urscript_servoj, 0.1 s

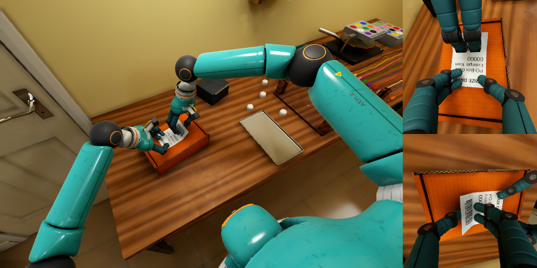R joints 102 39 -91 70 114 -69 -48, 552 -44 100, -2 23 -97, -8 97 23, 17, tips 0 -20 146, 12 15 147, -12 15 146. L joints 63 39 -39 90 77 -74 52, 544 35 89, 19 -56 -80, -98 -8 -18, 27, tips 0 23 145, 12 -22 146, -12 -22 147. Torso joints 480. Base. Camera 164 101 631, 49 -30 -82, -54 -84 -1
servoj([1.7841, 0.6795, -1.5821, 1.2168, 1.9903, -1.2125, -0.8355]) # right
rq_move(220) # right
set_thumb([0.000, -0.020, 0.146]) # right
set_index([0.012, 0.015, 0.147]) # right
set_middle([-0.012, 0.015, 0.146]) # right
servoj([1.1020, 0.6727, -0.6725, 1.5764, 1.3361, -1.2871, 0.9036]) # left
rq_move(200) # left
set_thumb([0.000, 0.023, 0.145]) # left
set_index([0.012, -0.022, 0.146]) # left
set_middle([-0.012, -0.022, 0.147]) # left
set_torso([0.480])
set_base([0.000, 0.000, 0.0000])

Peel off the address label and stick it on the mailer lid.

servoj([1.8409, 0.5886, -1.6408, 1.1592, 1.9335, -1.2973, -0.7744]) # right
rq_move(223) # right
set_thumb([0.000, -0.018, 0.146]) # right
servoj([1.1007, 0.6726, -0.6743, 1.5778, 1.3319, -1.2854, 0.9042]) # left
rq_move(194) # left
set_thumb([0.000, 0.025, 0.146]) # left
